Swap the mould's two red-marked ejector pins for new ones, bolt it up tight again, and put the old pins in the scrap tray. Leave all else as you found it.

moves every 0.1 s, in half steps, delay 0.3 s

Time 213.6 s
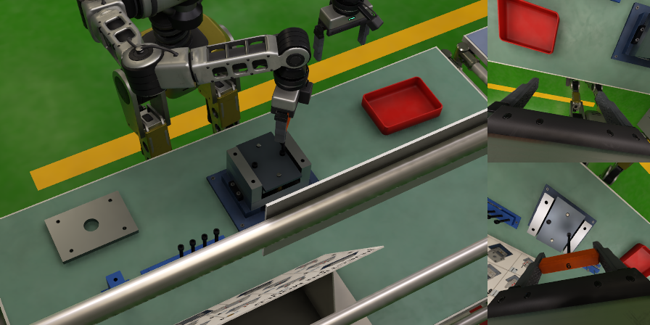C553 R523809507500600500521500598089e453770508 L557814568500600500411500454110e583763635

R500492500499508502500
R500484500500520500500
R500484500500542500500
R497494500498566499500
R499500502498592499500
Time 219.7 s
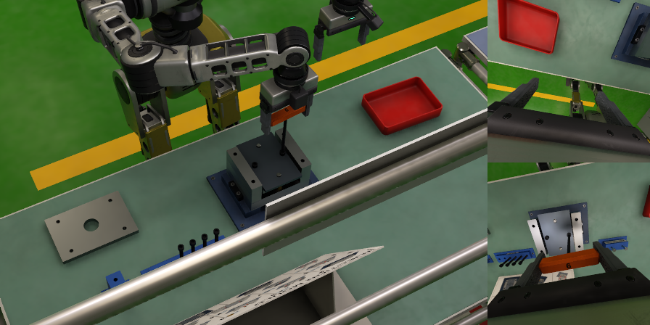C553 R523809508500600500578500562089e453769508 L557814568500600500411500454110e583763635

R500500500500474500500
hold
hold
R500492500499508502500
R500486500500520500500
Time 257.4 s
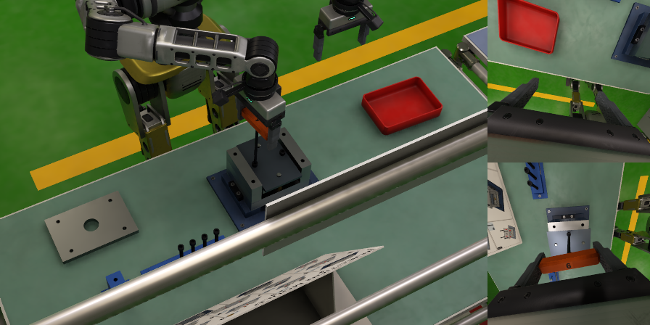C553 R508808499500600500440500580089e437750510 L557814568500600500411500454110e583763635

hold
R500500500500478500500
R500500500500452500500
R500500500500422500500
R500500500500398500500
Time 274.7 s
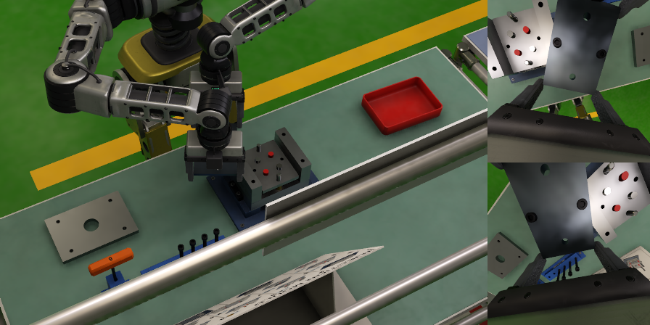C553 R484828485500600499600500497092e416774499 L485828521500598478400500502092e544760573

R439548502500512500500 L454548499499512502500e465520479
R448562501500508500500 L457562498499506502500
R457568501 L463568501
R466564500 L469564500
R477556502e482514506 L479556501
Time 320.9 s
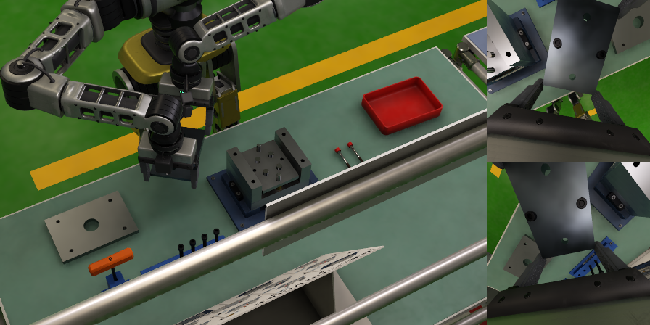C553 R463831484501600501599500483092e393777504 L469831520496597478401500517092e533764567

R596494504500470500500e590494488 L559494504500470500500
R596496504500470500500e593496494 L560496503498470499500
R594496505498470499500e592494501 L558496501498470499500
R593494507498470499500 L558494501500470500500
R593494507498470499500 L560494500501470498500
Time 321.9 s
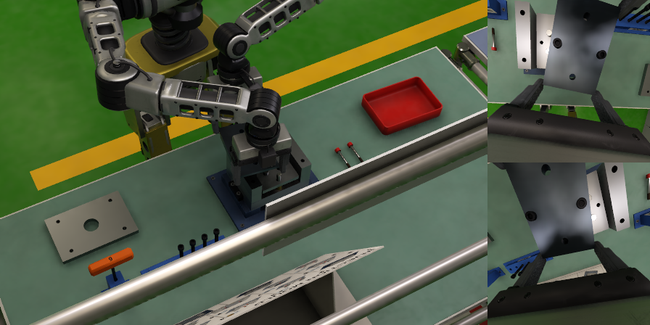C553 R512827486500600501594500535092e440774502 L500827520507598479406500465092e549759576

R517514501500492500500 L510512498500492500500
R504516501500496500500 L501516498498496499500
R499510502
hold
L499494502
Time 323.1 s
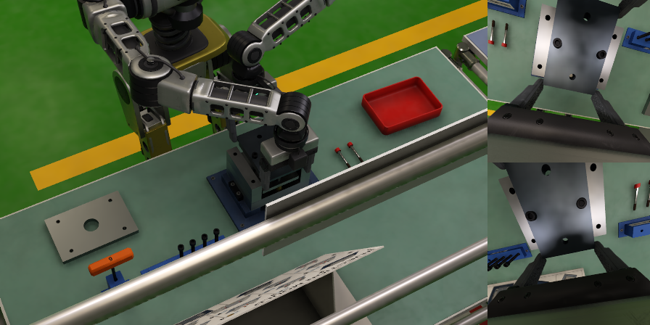C553 R524831487500600501588500547092e455777507 L507831519510597480412500453092e553761578

hold
R500496503 L500498500
R500500503 L500502500
R500504503 L500506500
R499506504 L499506502
R499506504 L499506502
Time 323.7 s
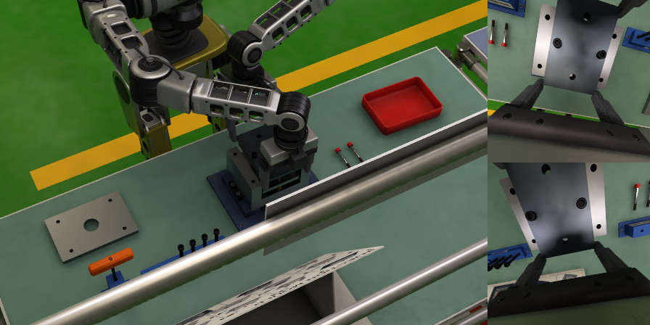C553 R524831487500600501588500547092e455777507 L507831519510598480412500453092e553761578

R497506503500500500500 L499506502
R499506502 L500506500
R500506503 L500506500
R500506503 L500506500498498499500
R499506504 L499506502
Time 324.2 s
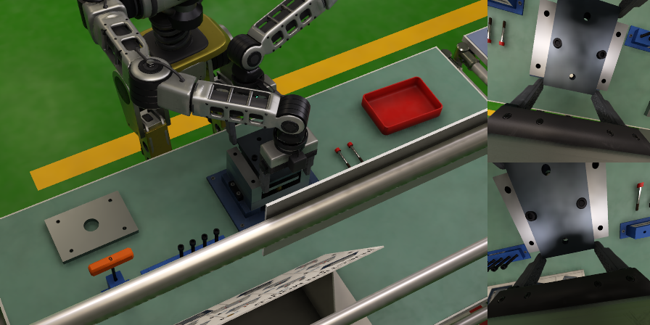C553 R524834487500600501588500547092e454778507 L507834519510598480412500453092e553762577

R497506503 L500508500
R497506503 L500506500
R499506504 L502506501
R499506504 L502504501
R499506502 L500504500
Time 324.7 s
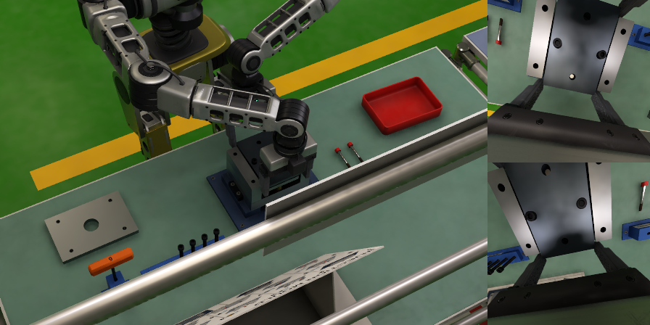C553 R524837487500600500588499547092e454780506 L507837519511597480412500452092e553764576

R499504502 L500504500
R499504502 L500504500
hold
hold
hold
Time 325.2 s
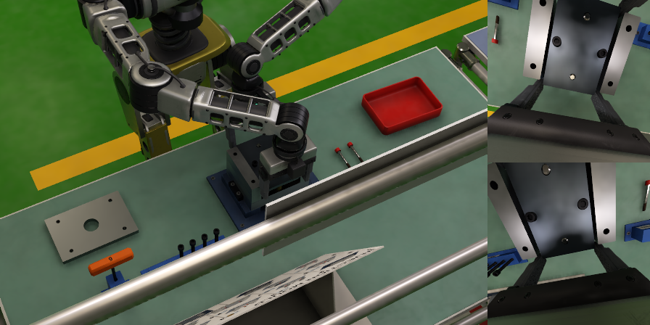C553 R524839487500600501588499547092e454781506 L507839519510597480412500453092e553765576

R500496500 L499496502
hold
hold
hold
R499496502500500500500
hold
hold
hold
R500500500500500500518 L500500500500500500518
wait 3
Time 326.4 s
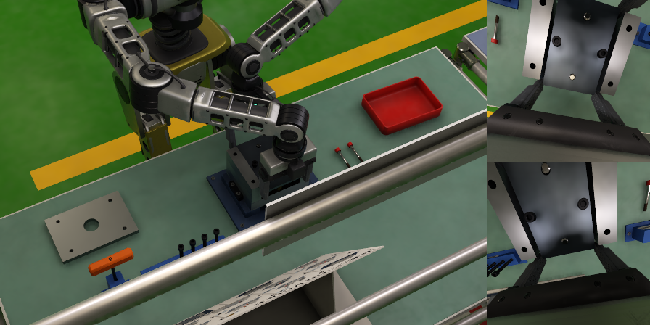C553 R524840487500600501588500547092e455782506 L507839519511597480412500452092e553765576

hold
hold
hold
hold
hold
hold
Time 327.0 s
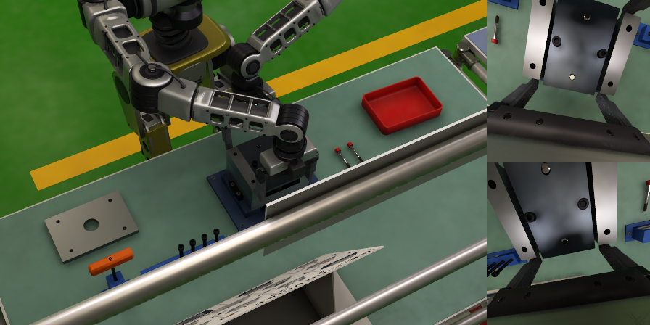C553 R524840487500600501588500547110e455782506 L507839519511597480412500452110e553765576

R500482500 L500482500
R499460502 L502460501
R494434498 L505434504
R482420490500504500500 L511418512
R458424476500520500500 L530416527502500501500
R432440463500540500500 L548430545504500501500
R417466453502564501500 L566456562507500504500
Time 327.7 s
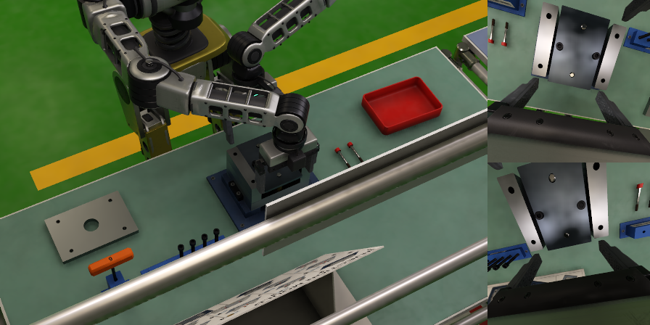C553 R523830487500600501588499547110e454778507 L508829520511597480412500452110e554762578

R411486448502584501500 L574480571509500505500e564494576
R408498445500594503500 L580494576509500505500e564502583
R407498447499594502500 L579496578510502503500e559510585
R407496447500594500500 L579498578512502505500e553514587
R407498447500594500500 L580498576512500505500
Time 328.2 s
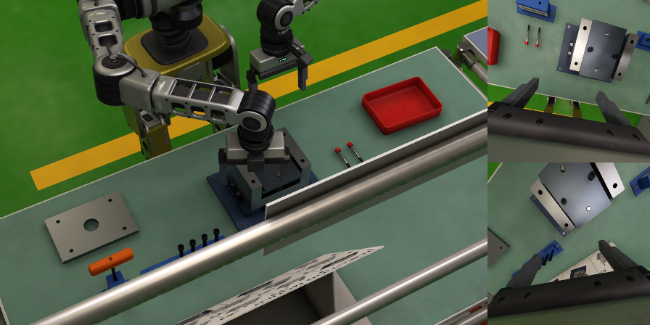C553 R504819476500600501600500496110e439772502 L523816534508598484412499452110e566755593

R407498447502594501500 L580498576510500503500
R410498446500594503500 L577498576509500505500
R408496445499594502500 L572498573511500506500
R408498445499594502500 L566498565512500505500
R407498447500594500500e455496507 L552498548509500502500
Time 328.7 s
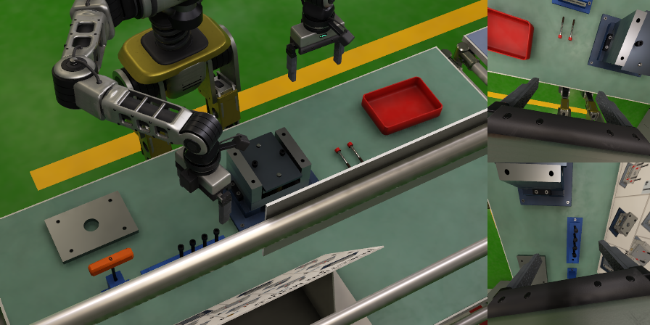C553 R479819461500600501561500421110e420771500 L544815555504600493412500453110e580760617

R407498447500594500500 L536498532506500502500
R408496445500594500500 L517500517
R410498446499594502500 L505500507
R414500450499594502500 L500500500501500498500
R425502456499592502500
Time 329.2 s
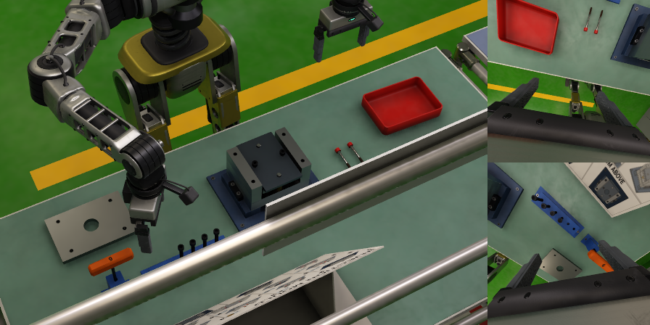C553 R454818447500600501479501402110e408771501 L558815568499600499412499453110e584766635

R449514471500574500500
R474522484500554500500
R491518492499528502500
R498506499499510502500
hold
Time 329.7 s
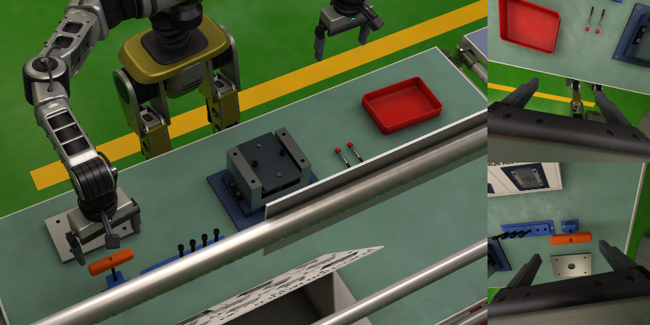C553 R436820437501600500416501445110e405773501 L558815568500600500411500453110e584766635

hold
hold
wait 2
R504514493500498500500
R506528487
R509536486501498498500
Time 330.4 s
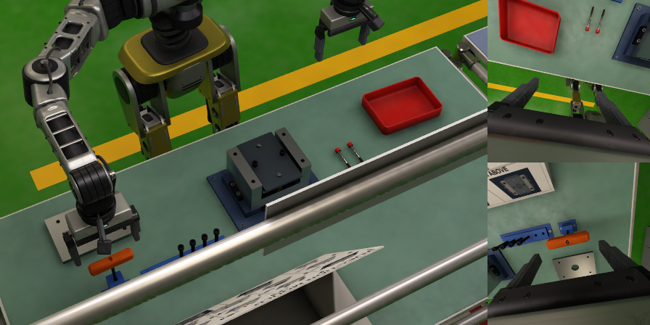C553 R435821436500600500412500453110e405774501 L558815568500600500412500453110e584766635

R507538488501498498496
R504538493
R501536498
R500530500
R499526502
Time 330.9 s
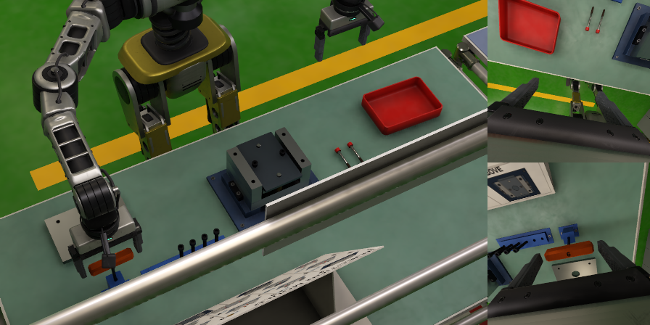C553 R437829433501600501413501451106e409777500 L558815568500600500411500453110e584766635

R500516500
R500506500500500500497
hold
R500500500500500500460
R500500500500500500460
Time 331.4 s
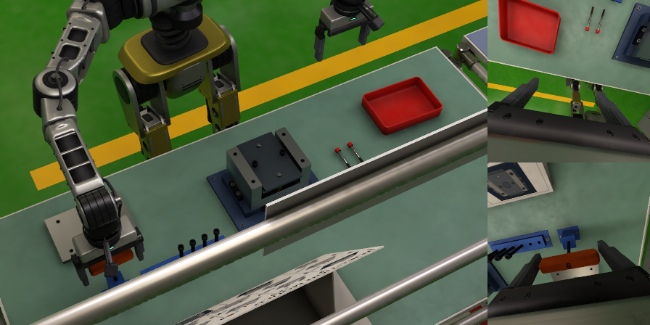C553 R436835433501600501413501451104e408780499 L558815568500600500411500453110e584766635

R500500500500500500490
R500500500500500500490
R500500500500500500490
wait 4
R500478500500480500500
R500454500500458500500
R501432498498432499500
R503422503498412499500
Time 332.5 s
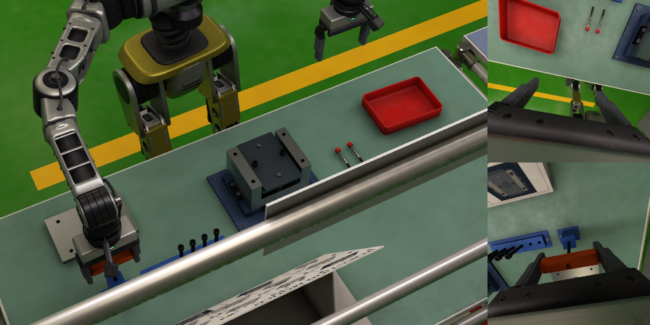C553 R436835433501600501413501450089e408780499 L558815568500600500412500453110e584766635

R513412513500404500500
R530414530499402502500
R556438554500402500500e483464512
R575468572500402500500
R586484581500402500500
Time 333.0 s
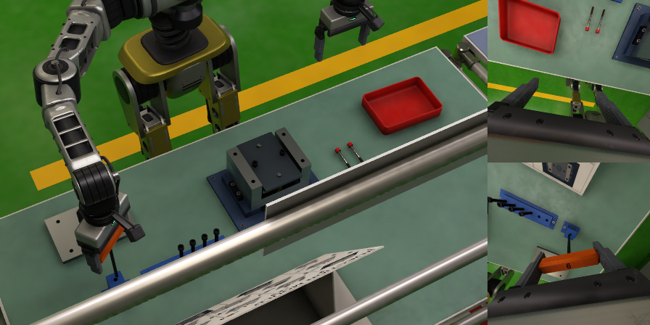C553 R437818434501600501459501409089e410773500 L558815568500600500412500453110e584766635

R590488582501402498500
R590490582503404500500
R592490583503404500500
R590490582500402500500
R590490582500402500500
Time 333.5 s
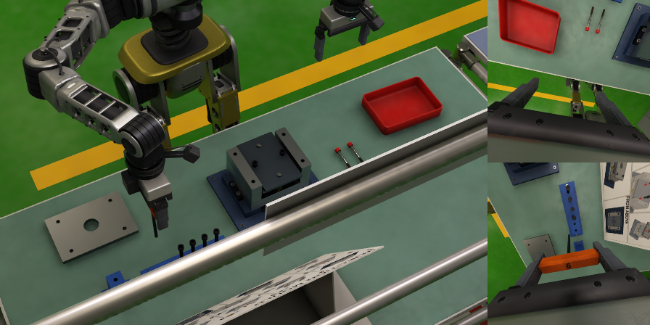C553 R459808454500600500554500416089e407768502 L558815568500600500412500453110e584766635

R590490582501402498500e550486499
R590490582501402498500
R589488581500404500500
R589488581500404500500
R592490581500402500500
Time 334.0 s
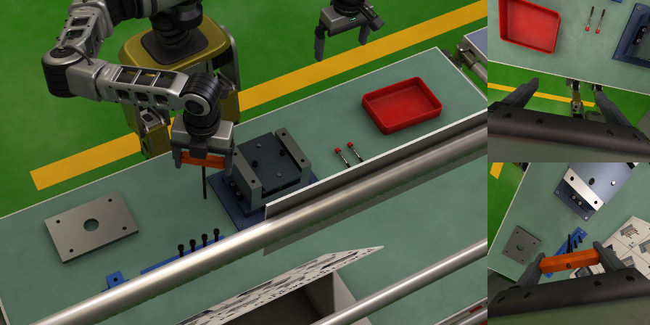C553 R483805476500600500600500491089e416766501 L558815568500600500412500453110e584766635

R591492578500402500500
R591500569500404500500
R588508557501406498500e583500525
R571512540501422498500 Le499494502
R548508527500444500500
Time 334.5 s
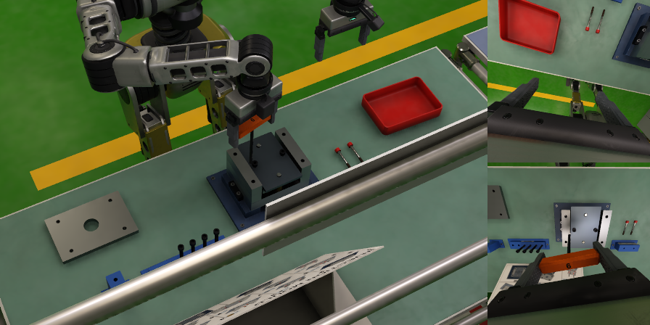C553 R508802497500600500569500572089e436764503 L558815568500600500412500453110e584766635

R523504513500470500500
hold
L500500500
hold
R500500500
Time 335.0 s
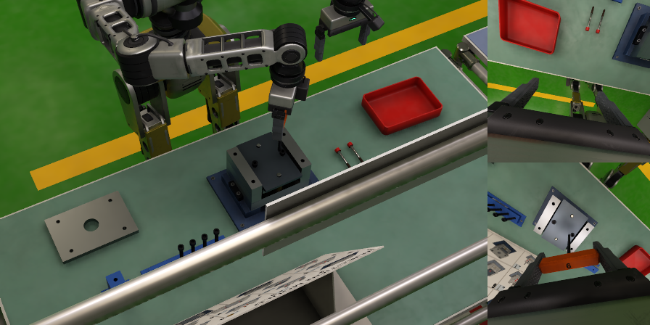C553 R521805505500600500523500597089e451764508 L558815568500600500412500453110e584765635

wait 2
R505502504
R509506508
R508508509
R506506508
R505506507
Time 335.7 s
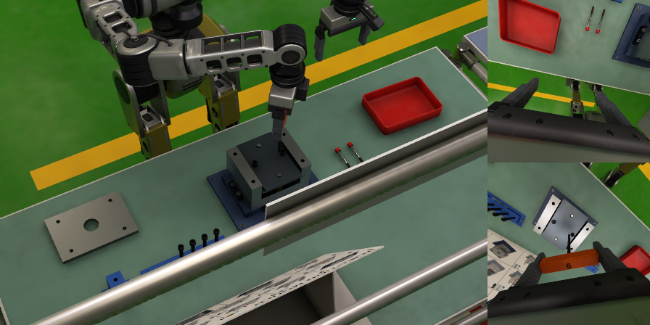C553 R521805505500600500523500597089e451764508 L558815568500600500411500453110e584766635

R505506504
hold
R500502500
R500506500
R500510500
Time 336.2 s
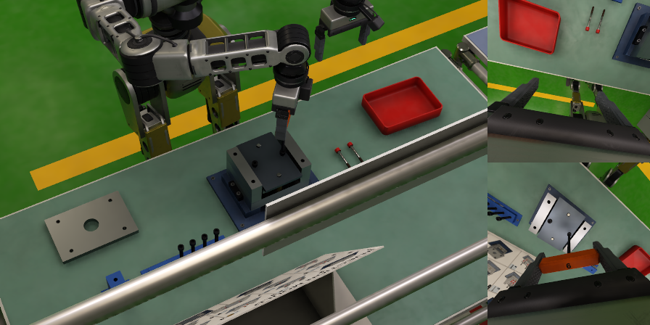C553 R523807507500600500523500597089e453765509 L558815568500600500412500453110e584766635

R500508500
hold
hold
hold
R500500500498522499500
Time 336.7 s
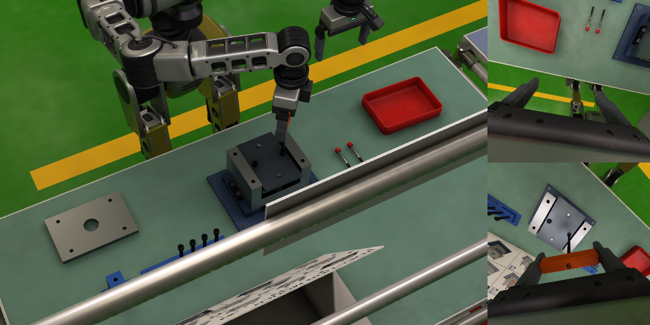C553 R523808507500600500523500597089e453766509 L558815568500600500412500453110e584765635

R500500500498548499500
R500500500500578500500
R500500500500602500500
R500500500500614500500
R500500500498618499500
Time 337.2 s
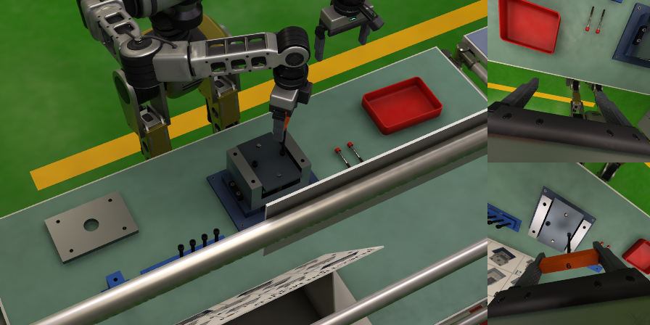C553 R523809507500600500539500592089e452766509 L558815568500600500412500453110e584766635

R500500500498618499500
R502500501498618499500e496484505
R502500501500618500500
R502500501500618500500
R502500501498616499500
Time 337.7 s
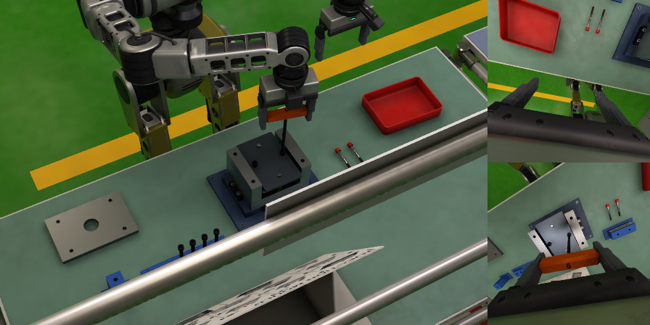C553 R523809508500600500599500516089e452764509 L558815568500600500412500453110e584766635

R500500500498616499500
R501500498498616499500e496482507
R501500498498618499500
R501500498498618499500
R501500498498618499500
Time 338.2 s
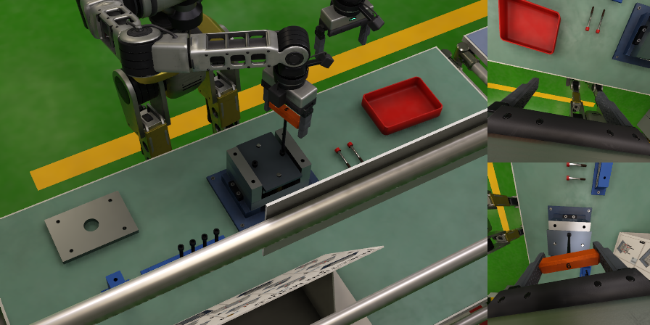C553 R523809508500600500561500421089e452760510 L558815568500600500412500453110e584766635

R501500498498618499500
R501500498500618500500e504480511
R503500497500616500500
R501500498498616499500
R501500498497618500500
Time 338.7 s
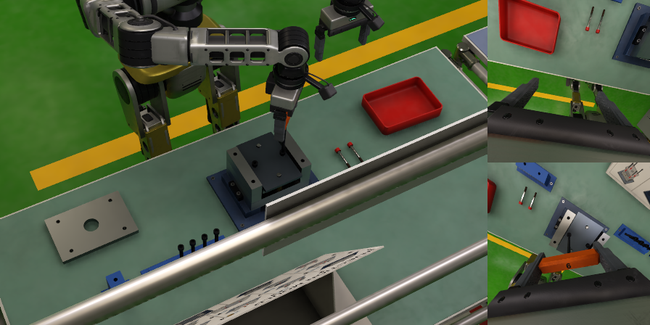C553 R523809508500600500459500409089e451756512 L558815568500600500412500453110e584766635

R501500498497618500500
R500500497498618499500
R500500497498618499500e502476517
R500500497498616499500
R500500497500616500500
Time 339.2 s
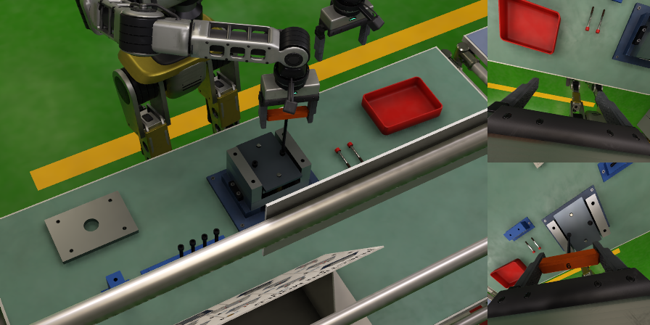C553 R524809508500600500400500493089e452752515 L558815568500600500412500453110e584766635

R498500499498618499500
R500500500498610499500
R500500500498570499500
R501500498500526500500
hold
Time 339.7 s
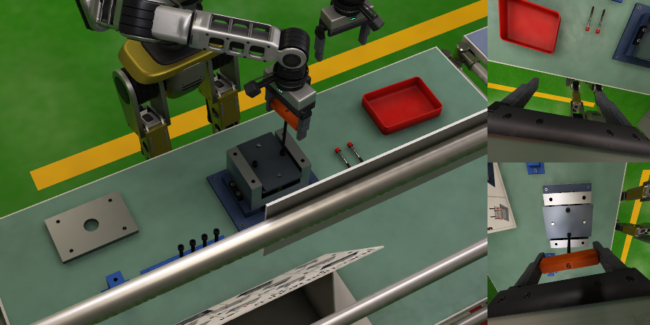C553 R523809507500600500447500585089e452746519 L558815568500600500412500453110e584766635

hold
R501490498498492499500
R501484498498480499500
R501484498498458499500
R499496502500434500500
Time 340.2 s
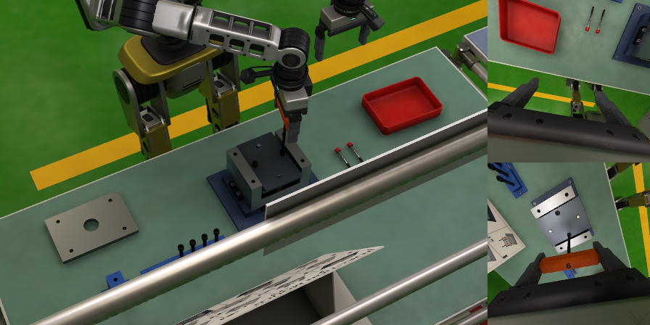C553 R523809507500600500475500597089e453745521 L558815568500600500412500453110e584766635

R500500503502408501500
R502502501500390503500
R501500498500382500500e499516489
R500500500500380500500
R500498503500380500500
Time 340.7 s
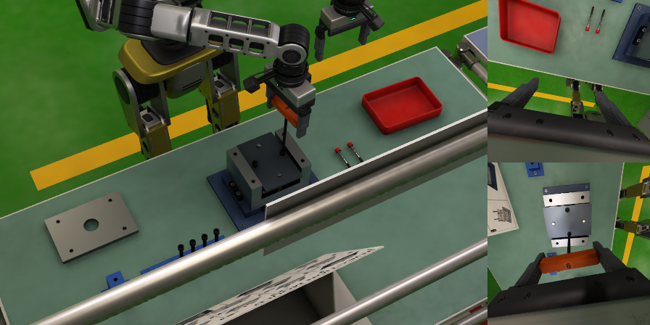C553 R523807507500600500433500574089e452747519 L558815568500600500412500453110e584766635

R500500503500380500500
R500500500500380500500
R500500500500380500500
R500500503500380500500
R499500502500378500500e499512492
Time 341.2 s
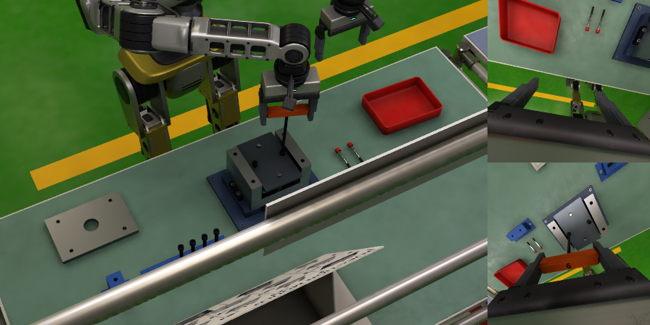C553 R524807507500600500403500475089e452752515 L558815568500600500412500453110e584766635

R499500502500378500500
R500500500500380500500
R499500502500380500500
R498500499500380500500
R498500499500380500500
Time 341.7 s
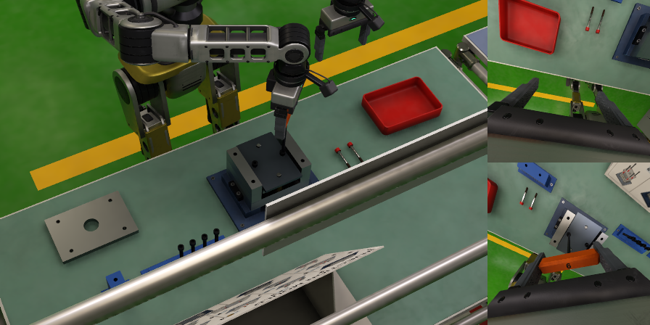C553 R524807508500600500480500402089e452756512 L558815568500600500411500453110e584766635

R500500500502380501500
R499500502502378501500e503508497
R500500500500378500500
R500500500500380500500
R500500500500380500500
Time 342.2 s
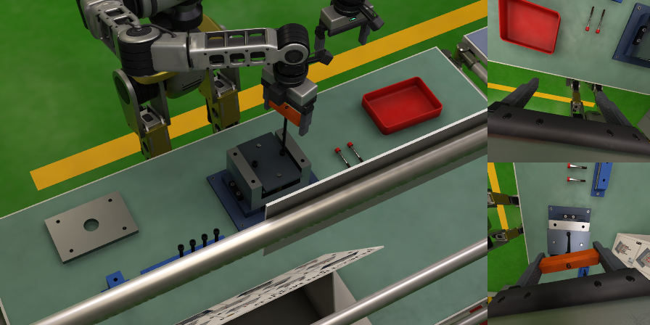C553 R523807507500600500578500438089e452761510 L558815568500600500411500453110e584766635

R500500500500378500500
R498500499500386500500
R498502499500420500500
R501504498500458500500
R502508501500484500500
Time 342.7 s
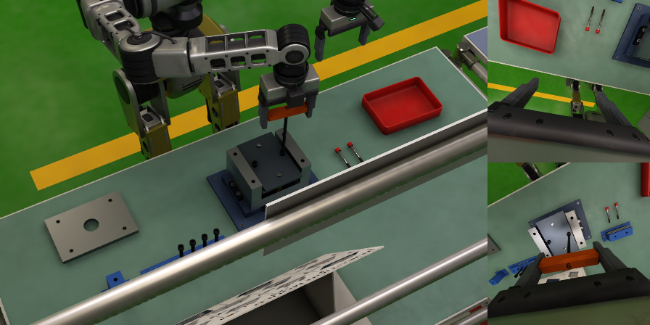C553 R523807507500600500590500543089e452764509 L558815568500600500412500453110e584766635

R502510501500494500500
R500508500
hold
hold
R500500500
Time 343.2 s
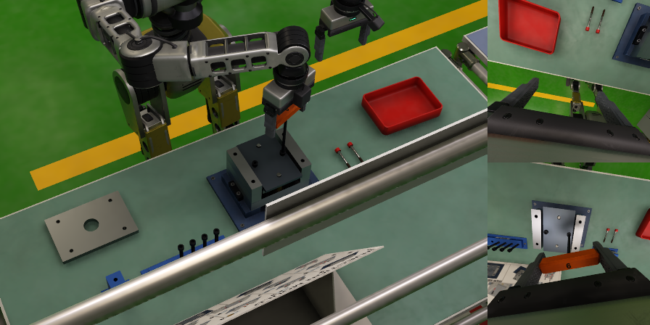C553 R523808507500600500567500575089e452766509 L558815568500600500412500453110e584766635

R500500500498504499500
R500500500500522500500
R500500500500546500500
R500500500500578500500e499486504
R500500500498602499500
R500500500498612499500
